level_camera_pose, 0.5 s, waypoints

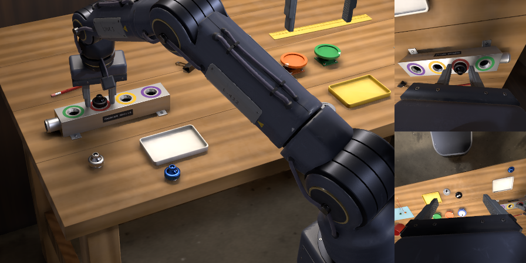R 240 586 1100, 0 100 0, -94 0 -33, 110. L -193 819 1160, -7 97 25, -97 0 -25, 41. Camera 876, 1 61 79, 100 -2 0
R560646525500600500406500467110 L452705540493597525403500475041

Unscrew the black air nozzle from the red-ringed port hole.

L451705540515597521418500557041
